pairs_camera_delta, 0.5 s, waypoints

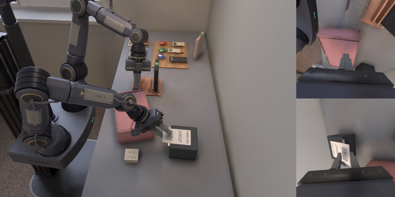R 70 143 995, 70 57 42, -70 45 55, 26. L -52 -60 1141, -6 95 30, 98 0 18, 0. Base. Camera 876, 0 -73 -69

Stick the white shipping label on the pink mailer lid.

R: position x=+2 y=-10 z=-10 rotation rx=+0.0 ry=+0.0 rz=-0.1 grip=-26 | L: position x=+0 y=+0 z=+0 grip=+1 | base forward=+0 left=+0 turn_left=+0.0
